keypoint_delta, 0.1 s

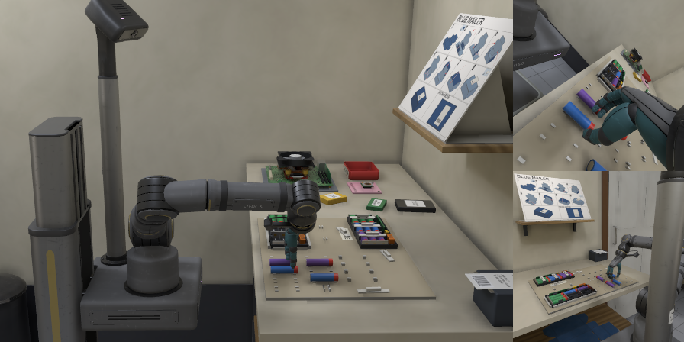R 92 624 1454, 0 100 0, -3 0 100, 32, tips 13 17 104, 20 61 105, 5 62 105. Base. Camera 668, 0 27 96, 100 -1 0

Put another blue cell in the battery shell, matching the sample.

R500517501502500506502500492t500504500i500495500m500495500 B500500500
